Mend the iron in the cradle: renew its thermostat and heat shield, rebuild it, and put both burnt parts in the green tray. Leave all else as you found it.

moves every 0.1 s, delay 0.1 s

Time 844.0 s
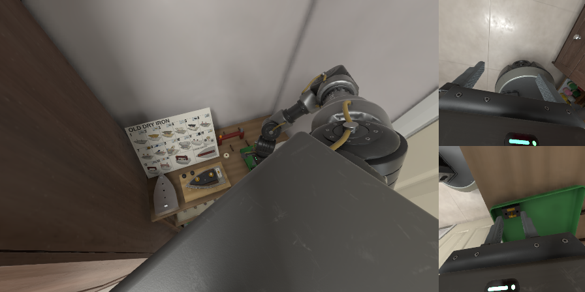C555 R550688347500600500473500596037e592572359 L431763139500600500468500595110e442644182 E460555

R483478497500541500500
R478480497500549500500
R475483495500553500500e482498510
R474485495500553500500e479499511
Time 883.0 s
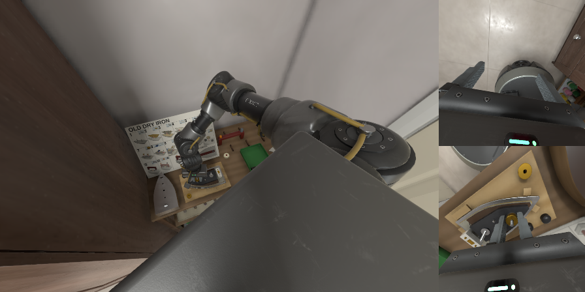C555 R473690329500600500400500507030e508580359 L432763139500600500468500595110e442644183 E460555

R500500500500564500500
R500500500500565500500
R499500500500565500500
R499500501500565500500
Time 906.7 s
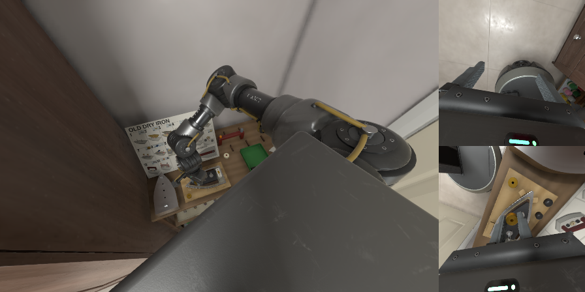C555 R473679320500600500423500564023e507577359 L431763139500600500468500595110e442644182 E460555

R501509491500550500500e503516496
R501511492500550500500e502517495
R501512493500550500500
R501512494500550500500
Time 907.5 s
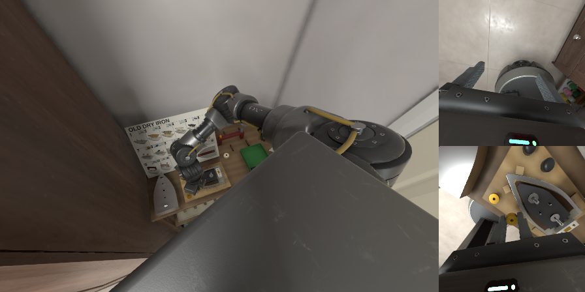C555 R474687315500600500547500588023e511591355 L431763139500600500468500595110e442644183 E460555

R500511498500549500500
R500510499500543500500
R501510499500534500500e505511495
R500513499500521500500e503509495
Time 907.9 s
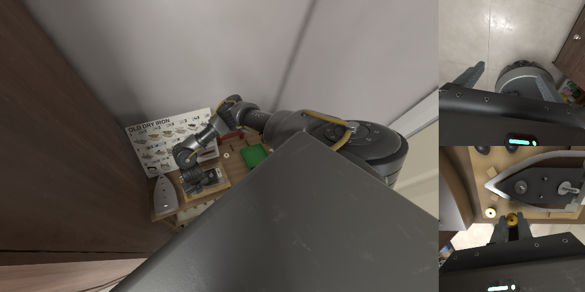C555 R474692315500600500588500547023e514597353 L431763139500600500468500595110e442644183 E460555

R500517499
R500516500501502500500
R500512500
R500506500500500501500
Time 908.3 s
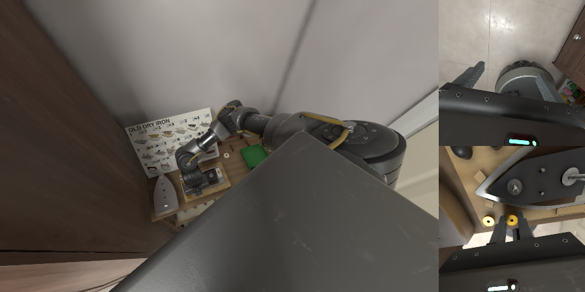C555 R474698314501600500592499540023e515601351 L432763139500600500468500595110e442644182 E460555

R500502500499501501513
hold
R500500500500500500500
R500500500
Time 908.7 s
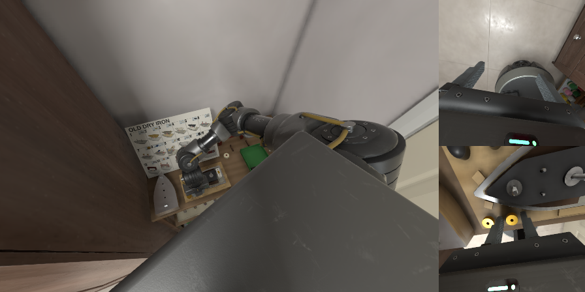C555 R474698314500600500592500539036e515601351 L431763139500600500468500595110e442644182 E460555

hold
hold
R500492500
R500484500500501500537
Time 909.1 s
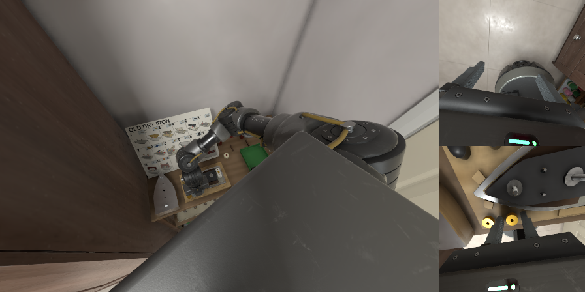C555 R474698314500600500592500539036e515601351 L432763139500600500468500595110e442644182 E460555

R501475502500505500500
R503471505500511500500
R506468510500524500500e502476515
R509468515500537500500e501466519
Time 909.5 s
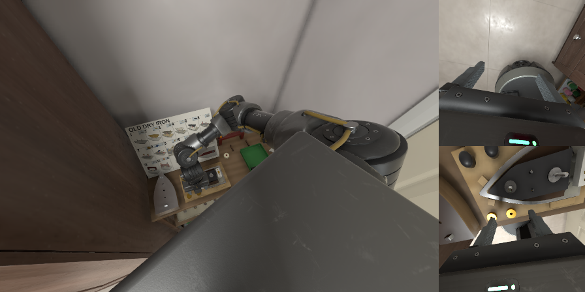C555 R475687316499600500597501524073e516595355 L432763139500600500468500595110e442644182 E460555

R514471520500545499500e508466520
R516475523499547499500e519475518
R517482525499549499500e524481516
R517487525500549500500e522481514
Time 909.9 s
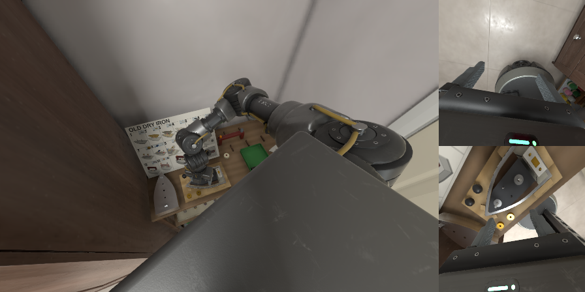C555 R481677325500600500593500462073e522584363 L432763139500600500468500595110e442644182 E460555

R516494523500549500500e522487510
R513498520500547500500
R510503517500542499500
R508507513500534499500
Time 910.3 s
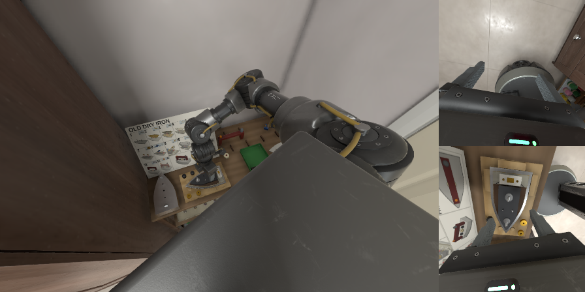C555 R486675333500600500552500415073e530581366 L431763139500600500468500595110e442644182 E460555

R505509508500520500500
R503509504500509500500
R501506501
hold
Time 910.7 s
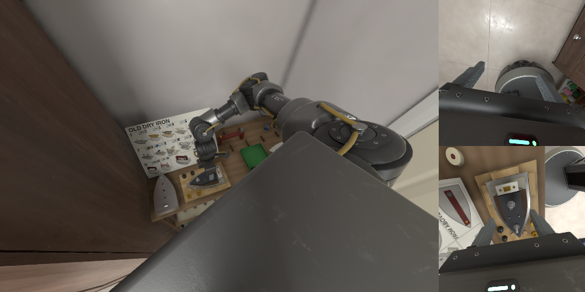C555 R488679335501600500535500406073e533583365 L431763139500600500468500595110e442644182 E460555

hold
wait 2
R494505498
R488511495
R485520493
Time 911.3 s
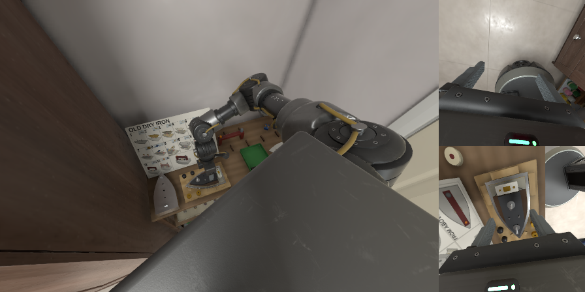C555 R486680335500600500535500406073e531585364 L431763139500600500468500595110e441644182 E460555

R487526494
R492529496
R497527499
R499520500
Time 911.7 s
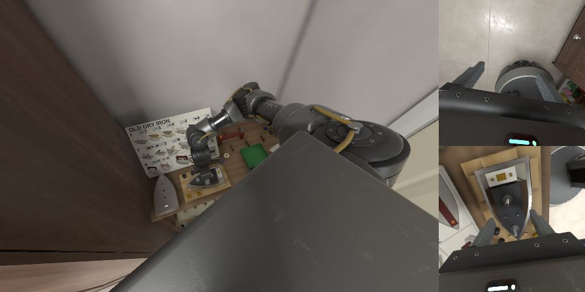C555 R482690333501600500535500406073e527592360 L432763139500600500468500595110e442644182 E460555

R501514500
R500507500500500501500
Re500499501
hold
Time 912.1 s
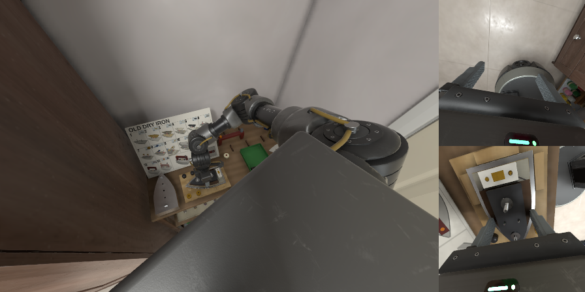C555 R482695333500600500535500406073e527594359 L432763139500600500468500595110e442644182 E460555

R500499500500500500472
hold
hold
hold
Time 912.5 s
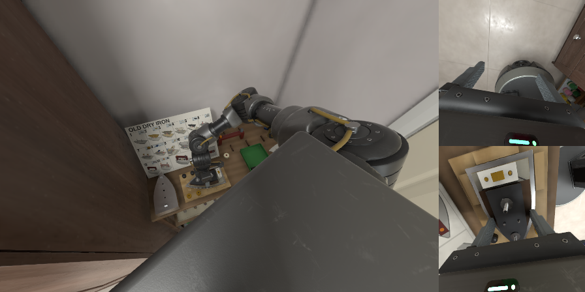C555 R482695333500600500535500406062e527593360 L431763139500600500468500595110e442644182 E460555

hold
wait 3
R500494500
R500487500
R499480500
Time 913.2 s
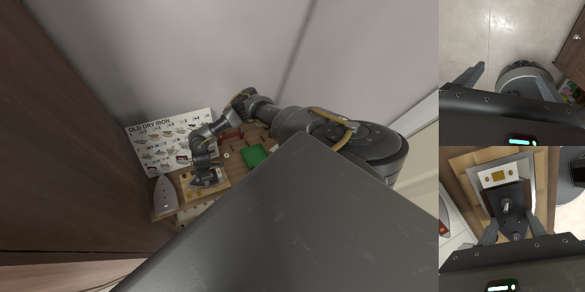C555 R482694333500600500535500406057e527592360 L432763139500600500468500595110e442644182 E460555

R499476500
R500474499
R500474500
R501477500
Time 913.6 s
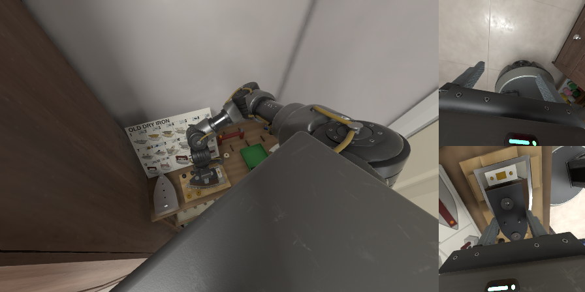C555 R482685333500600500535500406057e527587363 L432763139500600500468500595110e442644182 E460555

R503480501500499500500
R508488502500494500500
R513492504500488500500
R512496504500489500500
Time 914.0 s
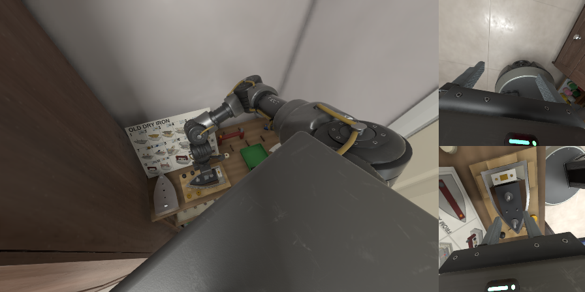C555 R484678334500600500540500408045e530584365 L432763139500600500468500595110e442644182 E460555

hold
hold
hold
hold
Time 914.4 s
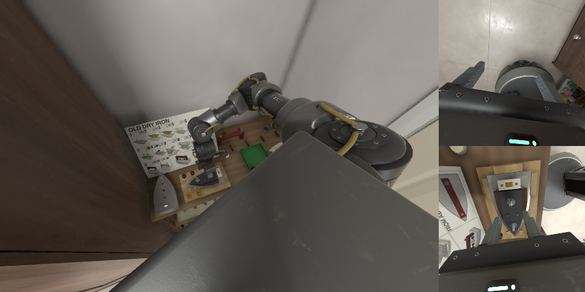C555 R486678334500600500546500411045e532583365 L431763139500600500468500595110e442644182 E460555

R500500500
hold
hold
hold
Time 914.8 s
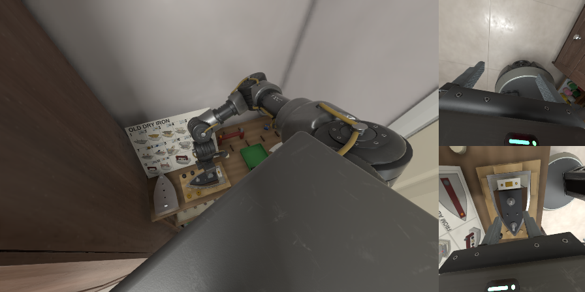C555 R486678334500600500546500411045e532583365 L431763139500600500468500595110e442644182 E460555

R503498501500505500528
R506498502500509500500
R506501502500510500500
R503505502500507500500
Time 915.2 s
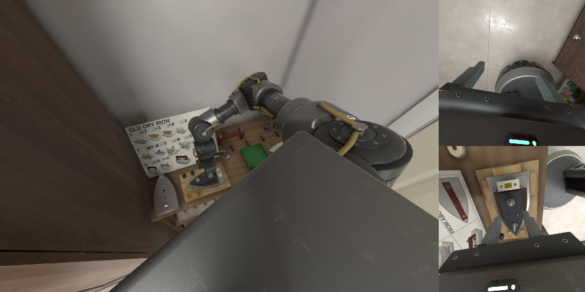C555 R487677335500600500540500408061e534583366 L432763139500600500468500595110e442644182 E460555

R501505501500504500500
hold
hold
hold
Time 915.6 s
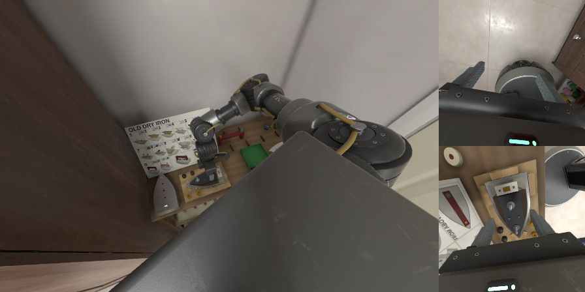C555 R488679335500600500535500406073e534584365 L432763139500600500468500595110e442644182 E460555

hold
R493505498
R487512496
R484521494
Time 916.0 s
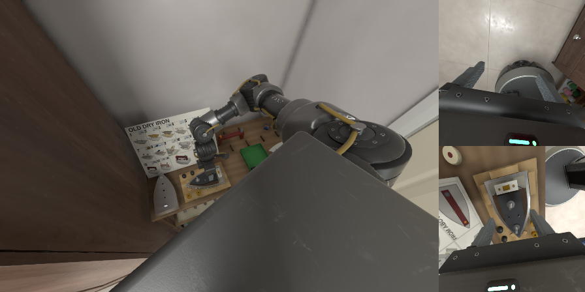C555 R485681334500600500535500406073e531585364 L431763139500600500468500595110e442644182 E460555

R487526495500501499500
R492528497
R497526499
R499521500
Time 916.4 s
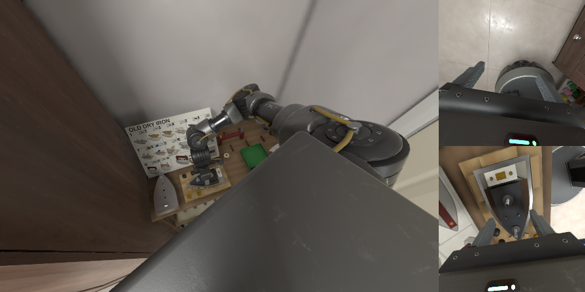C555 R482691333501600500534500406073e528592360 L432763139500600500468500595110e442644182 E460555

R500514500
R500507500
hold
hold
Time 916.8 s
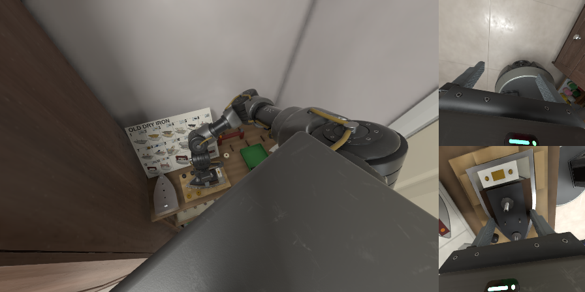C555 R482695333501600500534500406073e528595359 L432763139500600500468500595110e442644182 E460555

R500499500500500501472
hold
R500500500
hold
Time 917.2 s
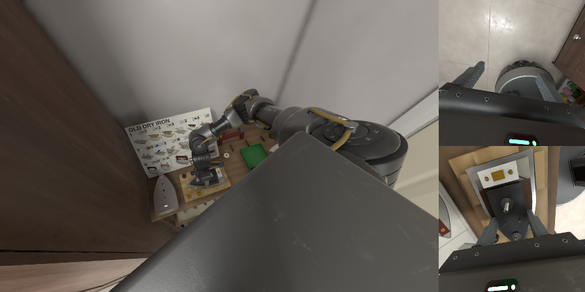C555 R482695333500600500534500406057e528595359 L431763139500600500468500595110e442644182 E460555

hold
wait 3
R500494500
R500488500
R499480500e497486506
